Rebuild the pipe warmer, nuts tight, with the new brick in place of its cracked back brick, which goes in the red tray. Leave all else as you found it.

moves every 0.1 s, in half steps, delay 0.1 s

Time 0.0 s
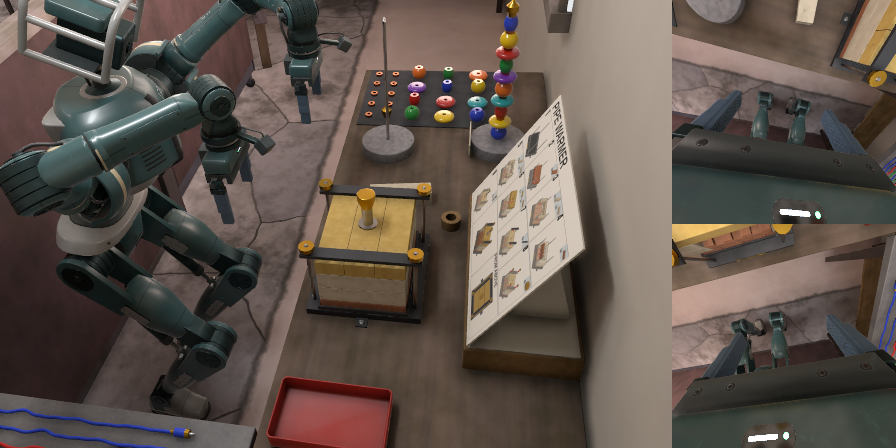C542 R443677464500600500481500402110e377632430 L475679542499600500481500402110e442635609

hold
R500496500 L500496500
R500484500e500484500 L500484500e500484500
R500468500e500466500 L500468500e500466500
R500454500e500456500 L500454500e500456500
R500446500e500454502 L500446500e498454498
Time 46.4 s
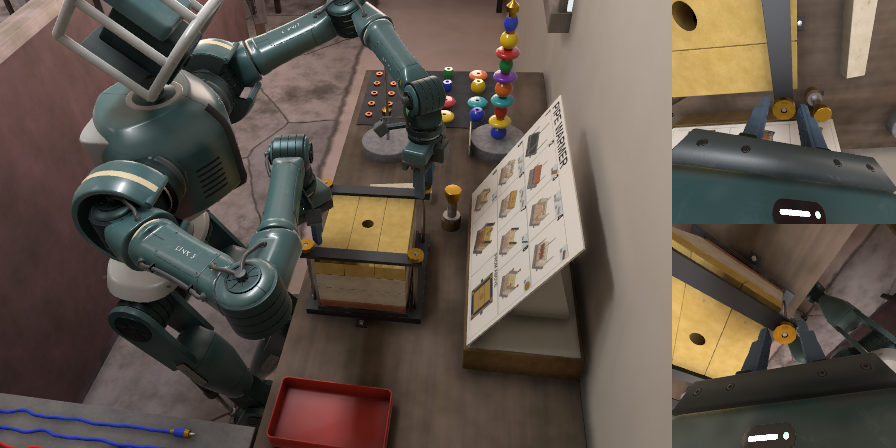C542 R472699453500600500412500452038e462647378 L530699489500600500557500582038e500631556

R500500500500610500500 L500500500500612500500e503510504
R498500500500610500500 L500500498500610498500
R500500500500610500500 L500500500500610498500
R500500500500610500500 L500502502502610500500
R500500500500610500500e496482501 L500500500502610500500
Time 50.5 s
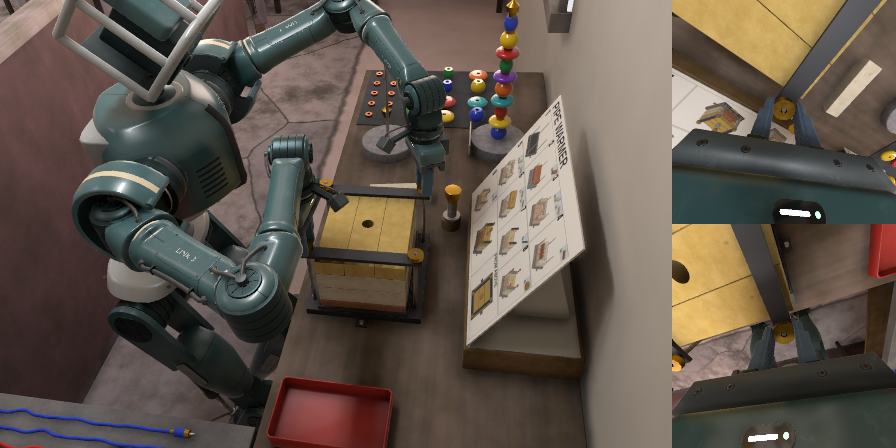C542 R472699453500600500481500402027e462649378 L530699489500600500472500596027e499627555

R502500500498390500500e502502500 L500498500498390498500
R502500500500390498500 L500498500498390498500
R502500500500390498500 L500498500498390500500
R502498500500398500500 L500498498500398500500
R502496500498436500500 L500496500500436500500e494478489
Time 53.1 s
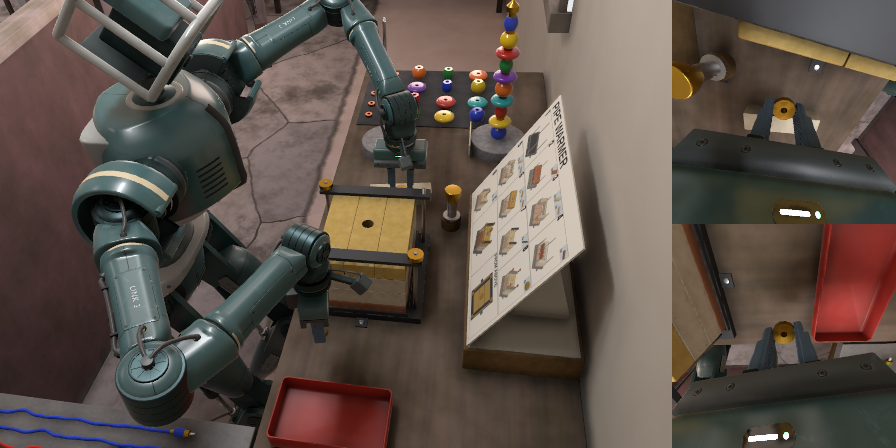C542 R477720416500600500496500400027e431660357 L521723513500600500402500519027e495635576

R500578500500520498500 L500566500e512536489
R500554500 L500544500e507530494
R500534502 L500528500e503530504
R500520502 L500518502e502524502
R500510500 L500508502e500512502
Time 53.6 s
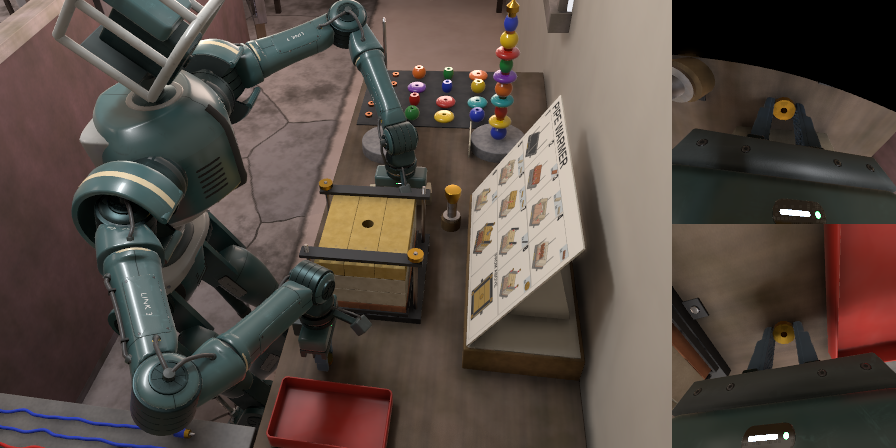C542 R477739416500600500480500402027e431668358 L521739513500600500402500520027e498646574

Le500504500
hold
L500506500
R500500500 L500500500
hold
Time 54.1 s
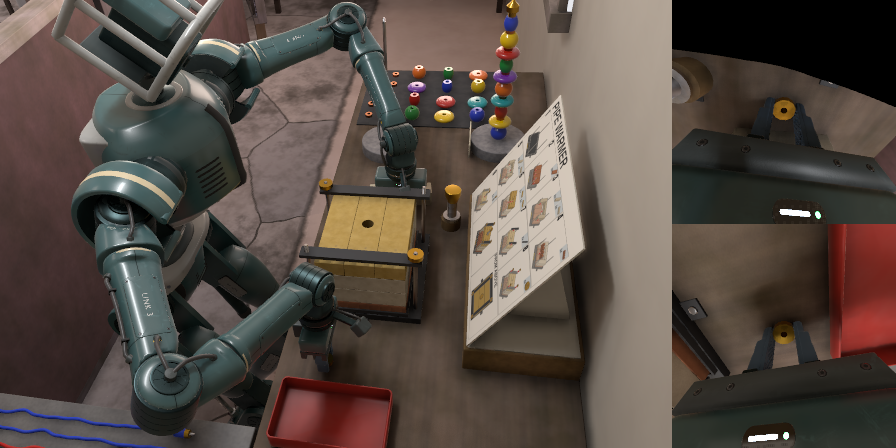C542 R477740416501600500480500402027e432668358 L521739513500600500402500520027e498647574

hold
hold
R502500500500500500513 L502500500500500500513
hold
hold
hold
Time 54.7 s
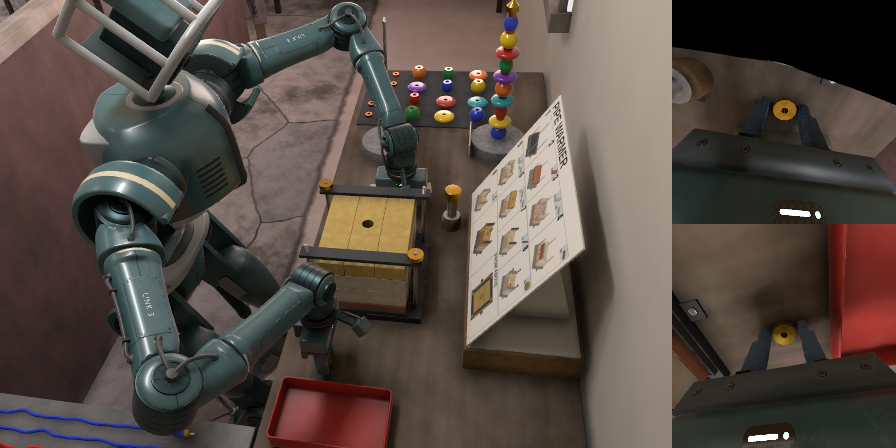C542 R477740416500600500480500402040e432668358 L521740513500600500402500520040e498647574

hold
R498488500 L498486500
R498472500 L498466500500504500500
R498454500500514500500 L500442500502528500500
R498440500500530500500 L500422500502558500500
R500426500500548500500 L500406500500580500500
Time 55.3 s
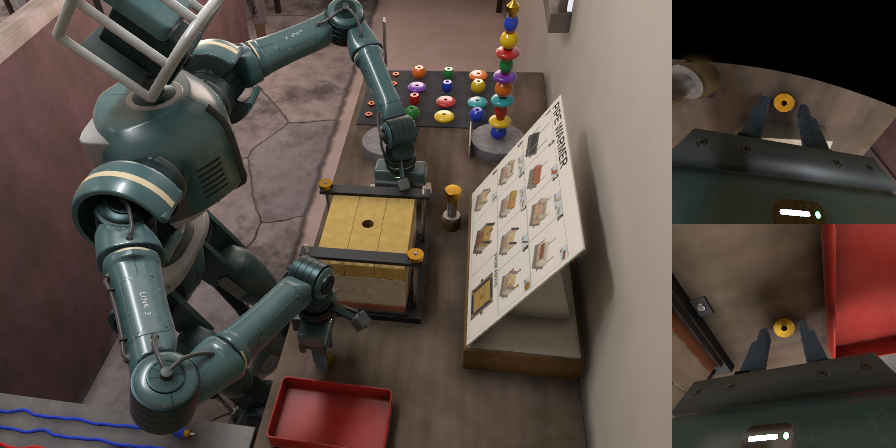C542 R477734416501600500476500403040e431666358 L521733513500600500404500529040e497644576

R498416500500562502500 L498400502500592500500
R498414500500568502500 L498410500500596500500e484464511
R498416500500570500500 L500424500502594500500
R500428500500574500500 L500442500502596500500
R500444500500580500500 L500456500502600502500
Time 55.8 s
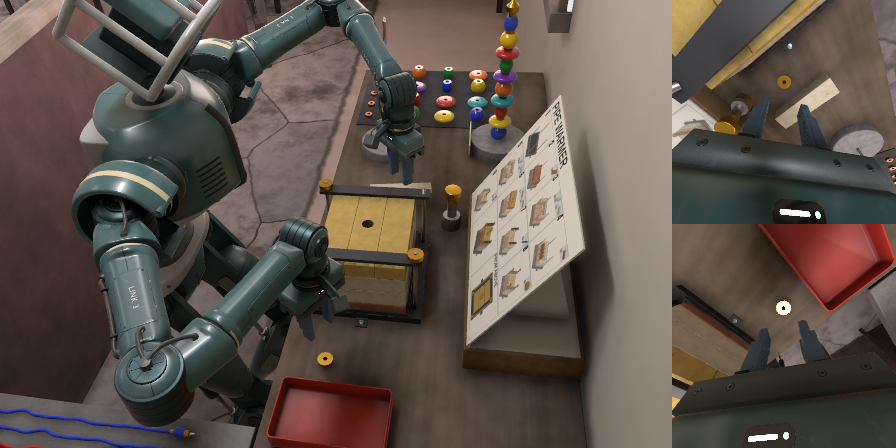C542 R477712416500600500427500431040e430659357 L521708513501600500457500590040e492635581

R500456500500582500500e504478499 L500464500502600502500
R500462500500584500500e504480499 L500468498500600500500
R502466502502586500500e504484501 L498468498500600500500e497498505
R504468501502586500500e507484503 L494472499500600500500e496496503
R509472504500586500500 L489476496500600500500
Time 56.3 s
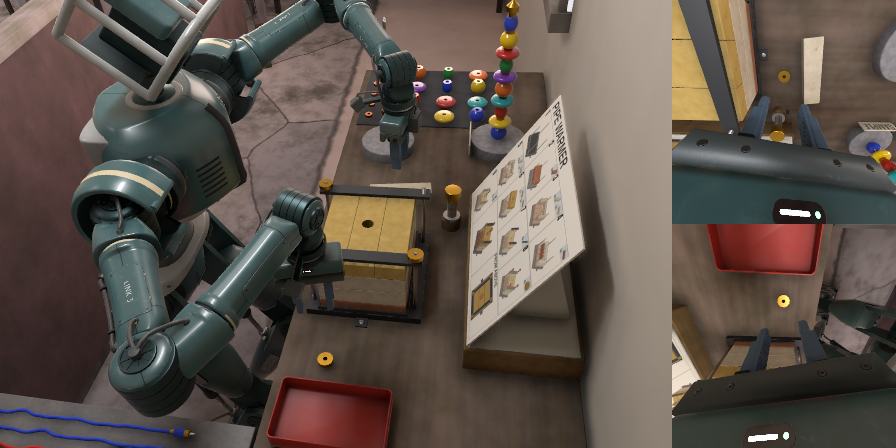C542 R477699416501600500400501503040e431654357 L520698513500600500548500588040e491633582

R514474507500586500500 L482480493502602500500
R521480512500586502500 L476488493502600500500
R528486517500586502500 L473492489500600500500
R537494523500584500500 L469494488500600500500e500502500
R544498526500584498500e541488522 L463500487502600500500e502502498
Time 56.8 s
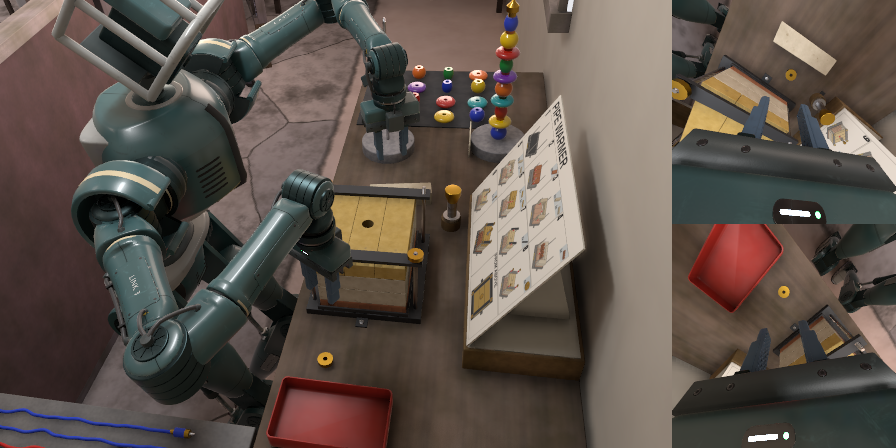C542 R481693419500600500433500575040e437651359 L515693511500600500599500511040e491634583

R546500527500586500500e542486524 L460500486502600500500e503502495
R546500527500586500503 L460502486500600502503e504504497
R546502527500586500500 L460502486500600502500e504504497
R546500527500586498500 L460502486500600500500
R548500527500586498500 L460500486500600500500
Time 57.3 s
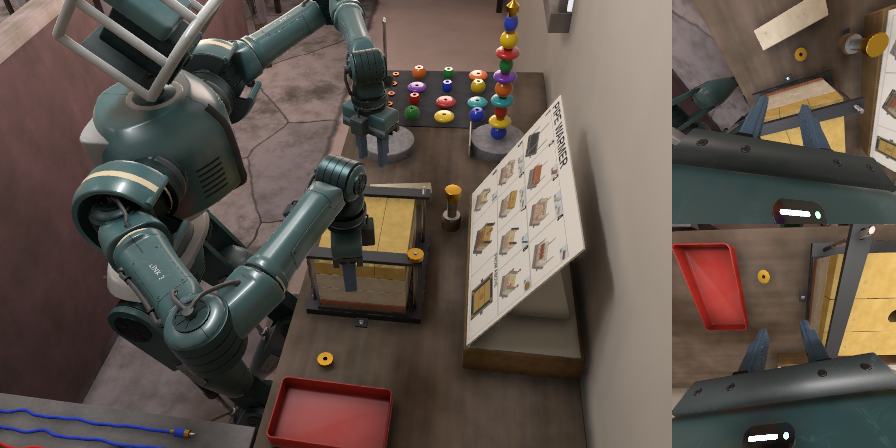C542 R494693426500600500508500600043e449648367 L505693508500600500567500426043e491635582

R548500527500586500500 L460500486502600500500
R546500527502586500500 L460502486502602500500e508502488
R546500527502586500500 L460502486500600500500e506498489
R546500527500586500500 L460500486500600500500
R546502527500584500500 L461500488502600500500
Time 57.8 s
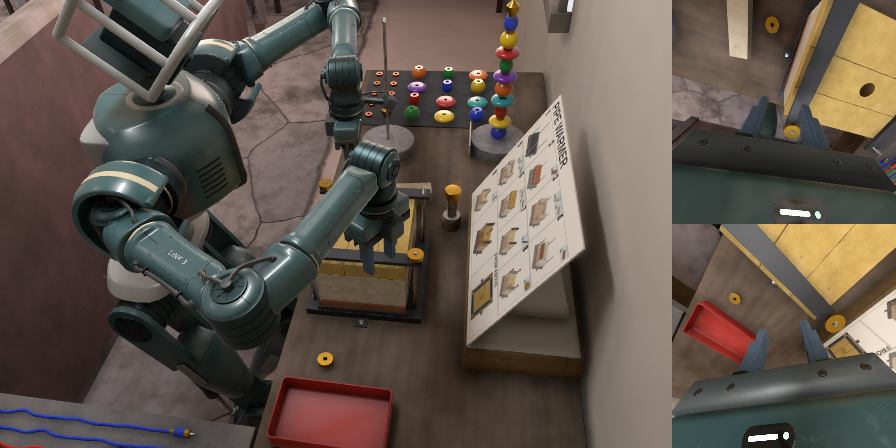C542 R507693433500600500578500563043e460647375 L494693504500600500478500402043e493636579

R546502525500584500500 L460502486502600500500
R546500525500586500500 L460500486500600500500
R542500526500580500500 L463500487500596502500e510506480
R537500523500568498500 L467502488502588500500e510500480
R523500514500544498500 L478502490500558500500
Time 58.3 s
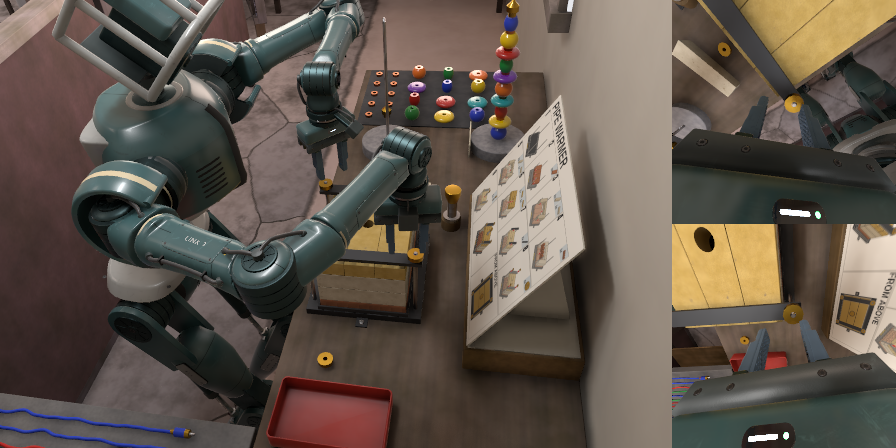C542 R519693441500600500599500488043e468645386 L483693500500600500408500460043e496638575

R509500504 L491500496500522500500
R502500500500502500500
R500500500 L500500500
hold
hold
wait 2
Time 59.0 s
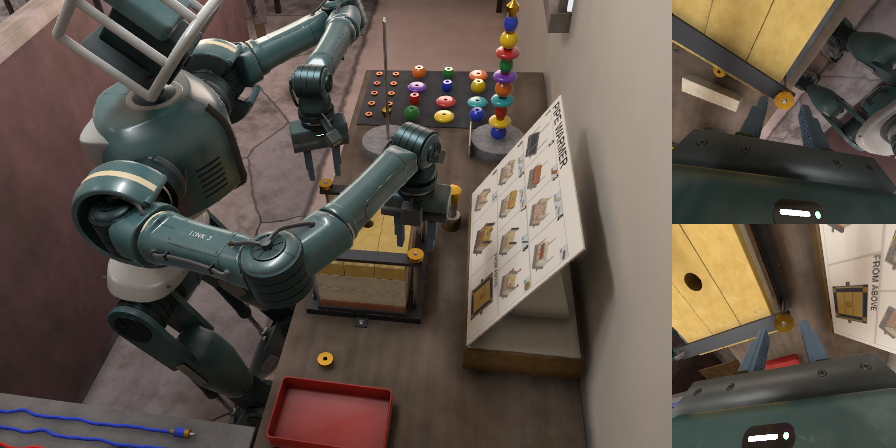C542 R522693442500600500595500470043e470645389 L480693499500600500401500484043e497639572

L500500498
hold
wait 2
R500516500 L500514502500502500500
R500532500500498500497 L500528502500504500497
R502538500500496500500 L500534500500506500500
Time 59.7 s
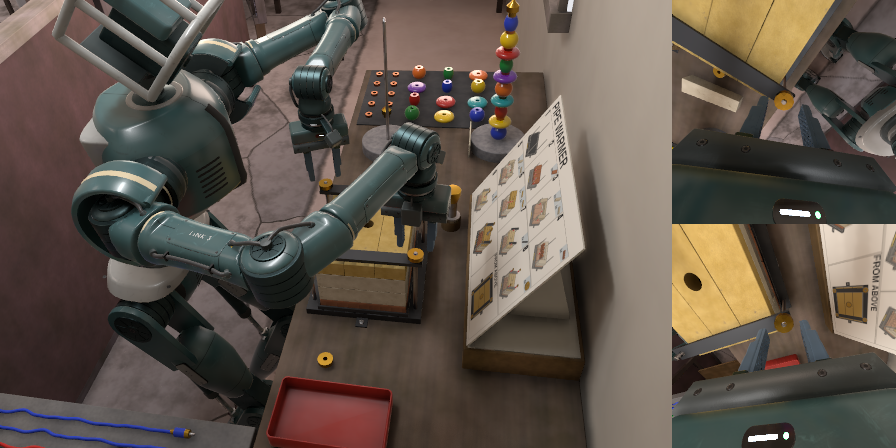C542 R522694442500600500595500470043e470645389 L480694499500600500401500485043e497639572

R502530500500496500500 L500530500
R500518500 L500518502500502500500
hold
hold
R500500498500500500478 L500500500500500500478
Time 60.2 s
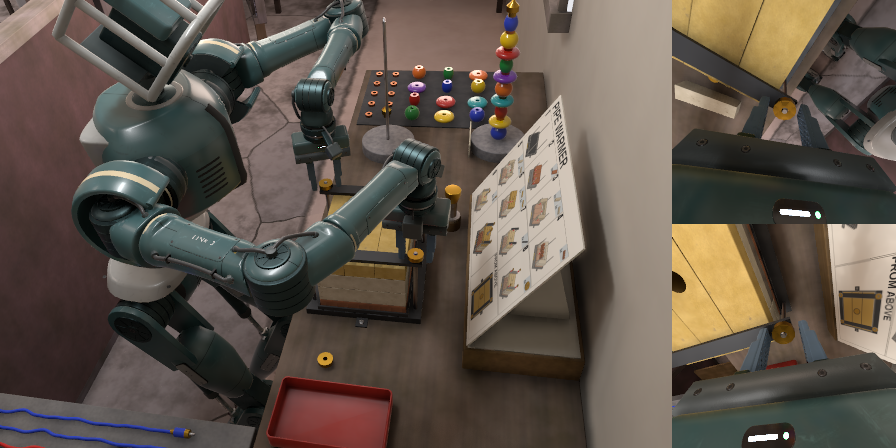C542 R523701442500600500596500472040e470648388 L480700499500600500401500488040e498643572

hold
R500500500
L500500500
hold
hold
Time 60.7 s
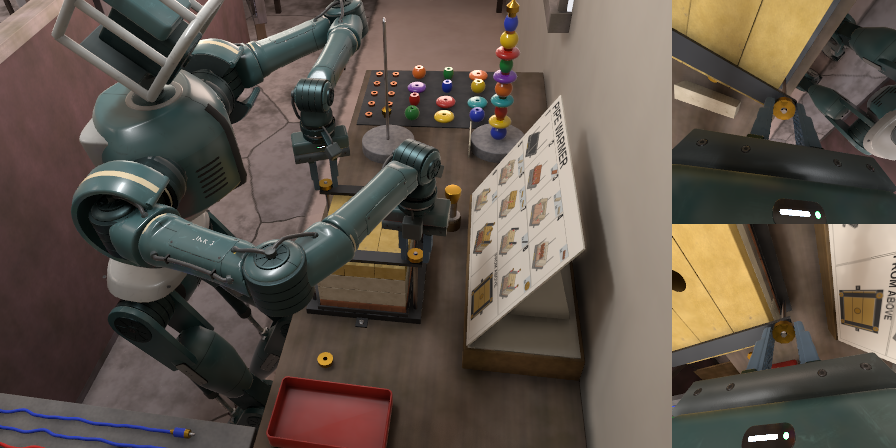C542 R522701442500600500596500472029e470648388 L480700499500600500401500488027e498643572

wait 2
R502500500500454500500 L500500500500454500500
R502498500500406498500 L500500500500406500500e498484500
R502498500500390498500 L502500500498390500500
R502498500500390498500 L502500500498390500500
R502498500500390498500 L502500500498390500500e496486503
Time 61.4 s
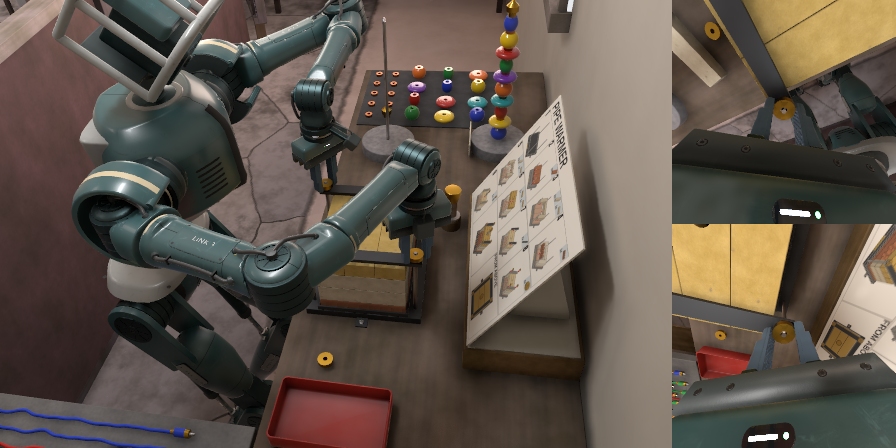C542 R522701442500600500593500536029e470649388 L480700499500600500429500430027e498641572

R500500500502388498500 L502500500498390500500
R500500500502388498500 L502500500498390500500
R500500500500390500500 L502500500496388501500e495488503
R500500500500390500500 L502500500496388501500
R500500500500390500500 L502500500498390498500
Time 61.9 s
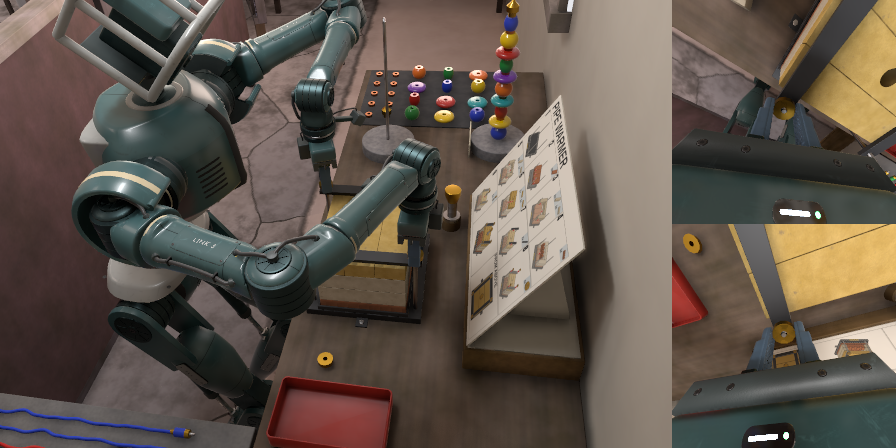C542 R523700442500600500516500599029e470650388 L480700499499600501525501403027e497637572

R500500500500390500500 L502500500498390498500e495482503
R500500498500390500500 L502498500498390498500
R500500498500390500500 L502498500498390498500
R500498498500388500500e500494500 L502498500498390498500
R500498498500388500500 L502498500498390498500
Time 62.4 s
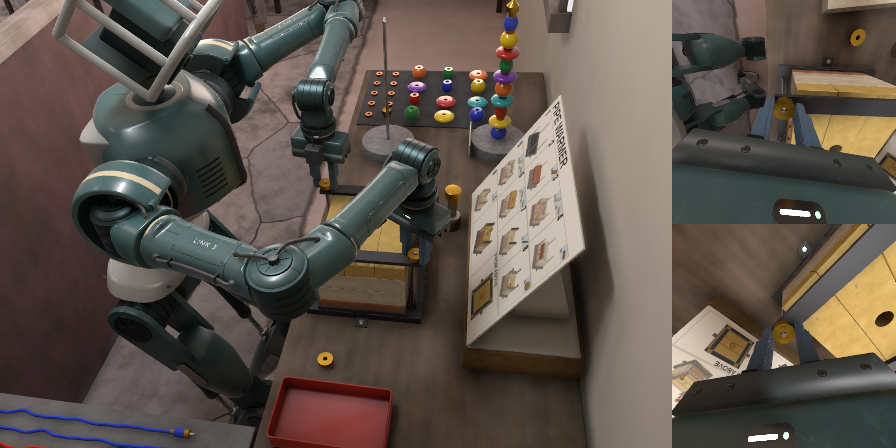C542 R522700443500600500422500563029e470651389 L480700499499600501596501472027e496634572

R502500498502390500500 L500498500498390498500e492478500
R502500498502390500500 L500498500498390498500
R502500498500390498500 L500498500498388500500
R502500498500390498500 L500498500498390500500e493482497
R502500498500390498500 L500498498498390500500
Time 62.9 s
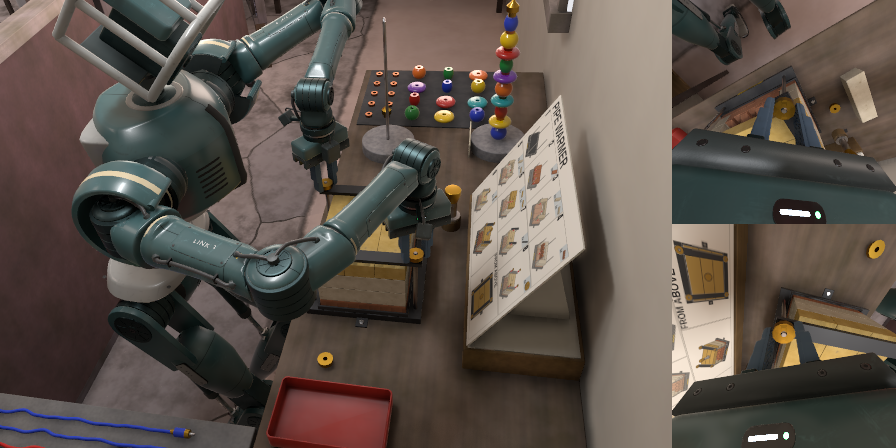C542 R522700443500600500407500464029e470651388 L480700499500600500572500569027e495629571

R502500498500390498500 L500498498498390500500
R502500498500390498500 L500498498498388500500e493480497
R502500498500390498500 L500498498498388500500
R502500500502388498500 L500498498496390501500e489478498
R502500500502390500500 L500498498496390501500
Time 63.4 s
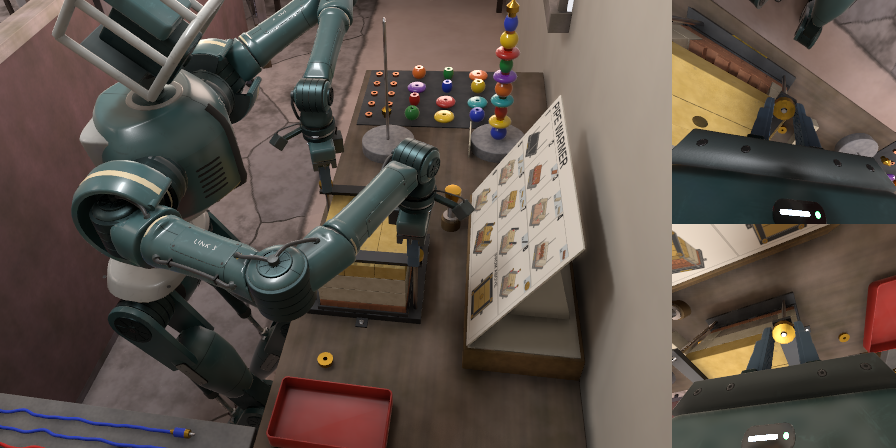C542 R522700442500600500484500401029e470652388 L480700500500600501476499597027e493624570

R502500500502398500510 L500498498496398501511
R502500500502436500509 L500498498498436500500
R502500500500478500500 L500498498498478500500
R500500500500496500500
R500500500500508500500 L500502500500508500500
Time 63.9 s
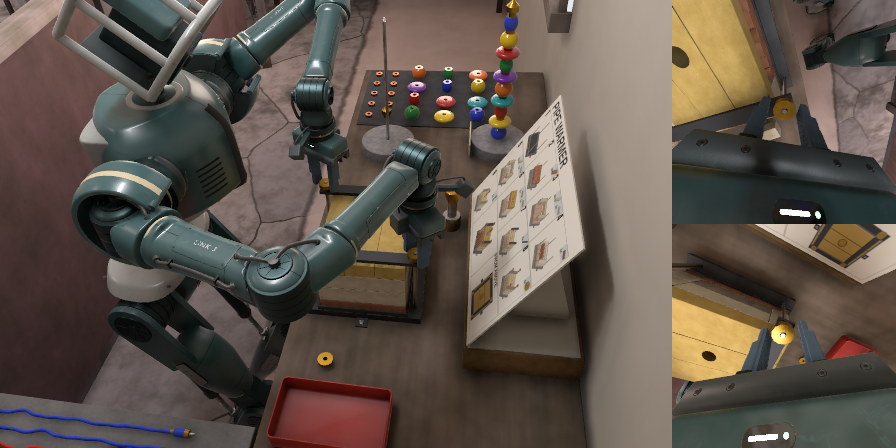C542 R523700442500600500542500409038e470652388 L480700499500600500425500567038e492620569

R500500500500546500500 L500502500500546500500
R500500500500588500500 L500500500500588498500e503512505
R500500500500608500500 L500500502500608498500
R498500500500610500500e500494500 L500500500502610500500
R500500500500610500500 L500500500502610500500
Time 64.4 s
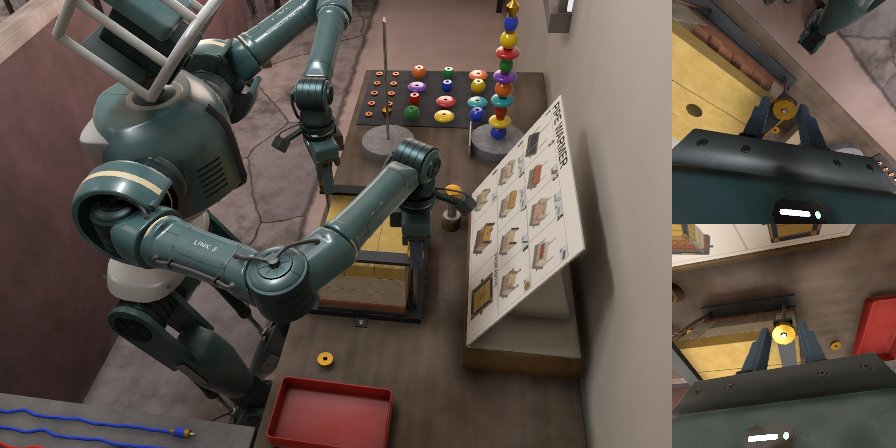C542 R523700442500600500479500402038e470652388 L480700499500600500482500598038e493623570

R500500500500612500500 L502500500502610500500
R500500500500610500500 L500500502502610498500
R500500500500610500500 L500500500500610500500e503514504
R500500500502610500500 L500500500500610500500
R500500500502612500500 L500500500500612500500
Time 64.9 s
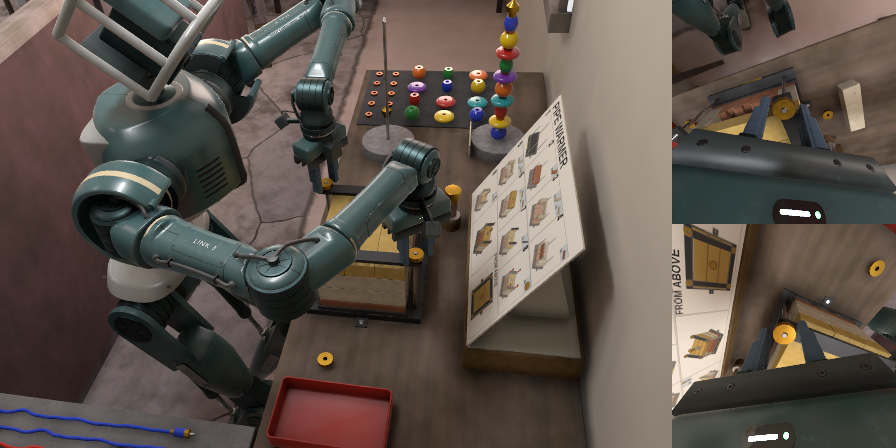C542 R523700442501600499405500469038e470651388 L480700499500600500575500566038e495628571

R500500500500612502500 L500500500502612500500
R500500500500610502500e500490502 L500500500502610498500e504512501
R500500500500610500500 L500500500500610498500
R500498500500610500500 L500500500500610500500
R500500500500610500500 L500502500502610500500e504512499
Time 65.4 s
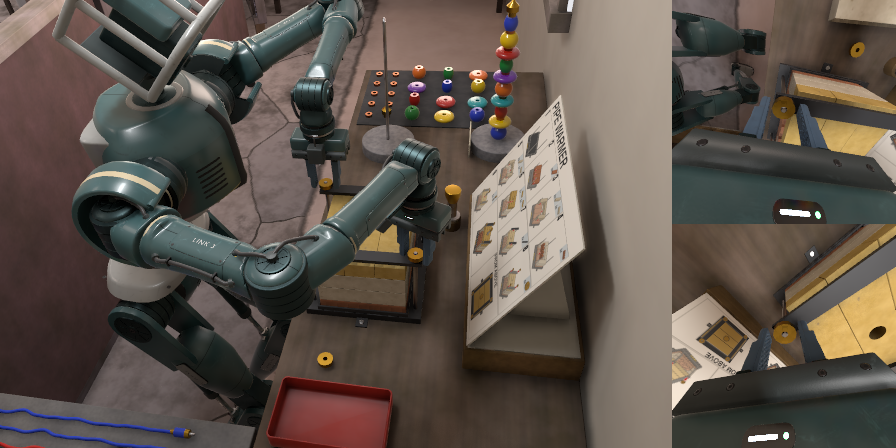C542 R522700442500600500426500567038e470650388 L480700499500600500594500467038e496633572

R500500500500610500500 L500502500502610500500
R500500500500610500500 L500500500502610500500
R500500500500610502500 L500500500502610500500
R500500500500612502500 L500500500502610500500e504510501
R500500500500610500500 L500500500500610500500
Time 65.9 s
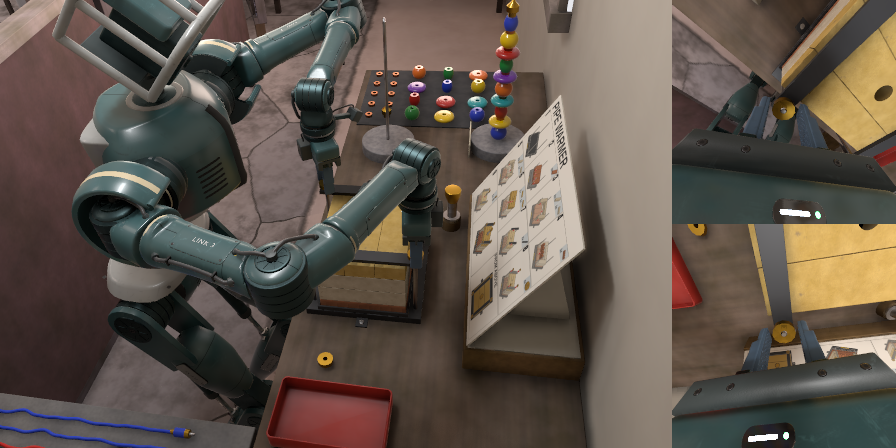C542 R523700442500600500521500598038e470650388 L480700499500600500519500402038e497637572

R500500500500610500500 L500500500500610500500
R500500500500612500500 L500500502502612500500e502510500
R500500500500610502500 L500500500502610498500
R500500500500610502500 L500500500500610500500
R500500500500612500500 L500500500502612500500e502508502
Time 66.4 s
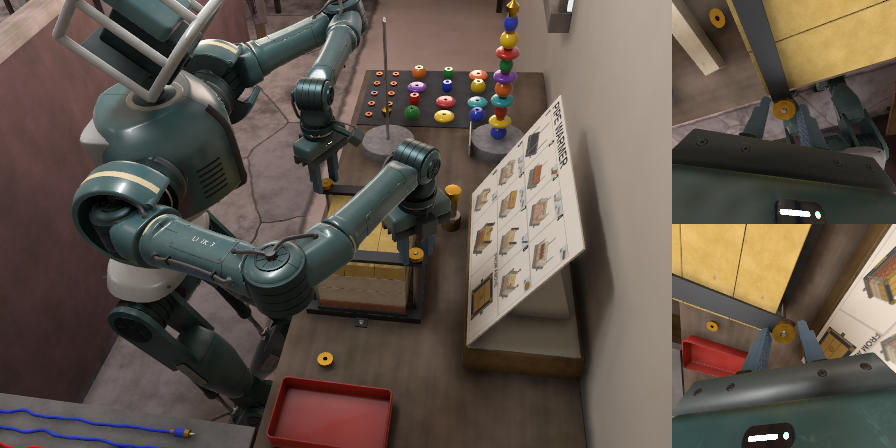C542 R522700442500600500595500532038e470649388 L480700499500600500425500434038e498640572

R500500500500604500500 L500500500502604500500
R500500500500564500500 L500500500500564500500
R500500500500522500500 L500500500500522500500
hold
R500500500500500500480 L500500500500500500480
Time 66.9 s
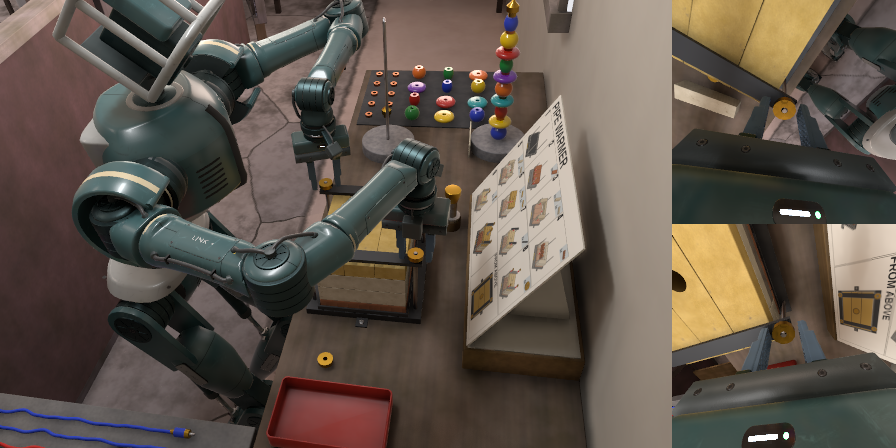C542 R522700442501600500596499472038e470648388 L480700499500600500401500488038e498643572

hold
hold
hold
hold
hold
R502500500500454500500 L500500500500454500500
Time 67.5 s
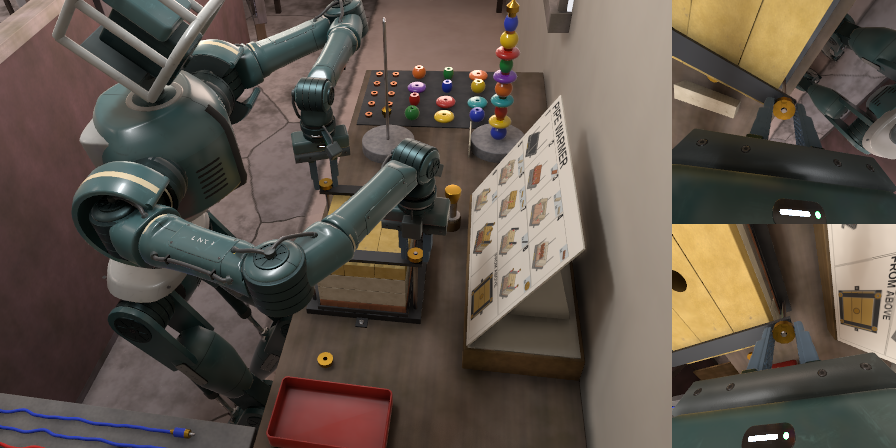C542 R522700442501600500596499472028e470648388 L480700499500600500401500488028e498643572

R502500500500408500500 L500500500500408500500
R502500500500390500500 L500500500500390500500e498482500
R502500500500388500500 L500500500498390500500
R502500500500390500500 L500500500498390500500
R502500500500390498500 L500500500498390500500e496486503
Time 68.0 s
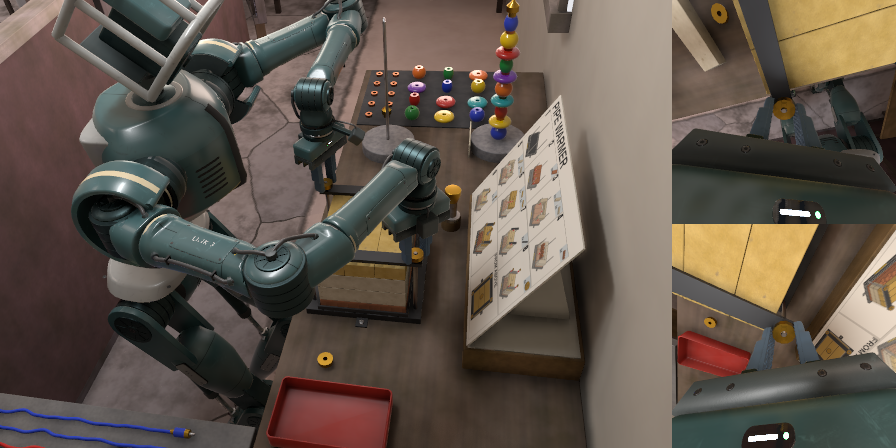C542 R522700442500600500584500555028e470649388 L480700499500600500444500417028e498640572

R502500500500388498500 L500500500498390500500
R502500500500390498500 L500500500498390500500
R502500500500390500500 L500500500498388500500e496486501
R502500500500390500500 L500500500498388500500
R502500500502390498500 L500500500498390500500
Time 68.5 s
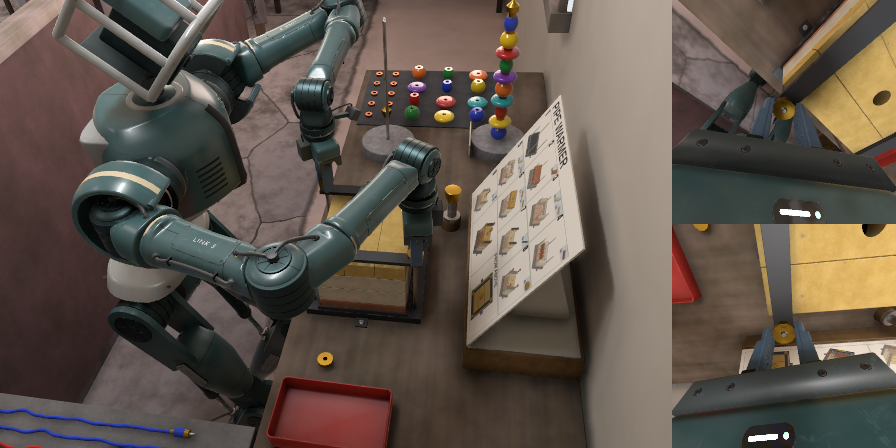C542 R522700442500600500495500600028e470650389 L480700499500600501544501410028e497637572

R502500500502390498500e497496496 L500500500498390500500e495482503
R502500500500388498500 L502500500498390500500
R502500500500390500500 L502500500498390500500
R502500498500390500500 L500500500498390500500
R502500498500390500500 L500500500498390500500e493480497
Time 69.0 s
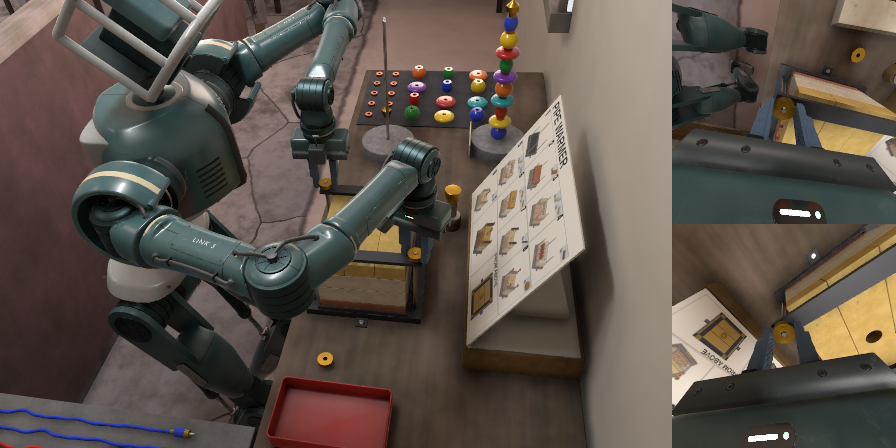C542 R522700442500600500411500546028e470650389 L480700499500600500600500493028e496633572

R502500498500388500500 L500500500500388500500
R502500498500390498500 L500500500500390500500
R502500498500390498500 L500500498498390500500e495482497
R502500498500388500500 L500500498498388500500
R502500500500390500500 L500500498498390502500
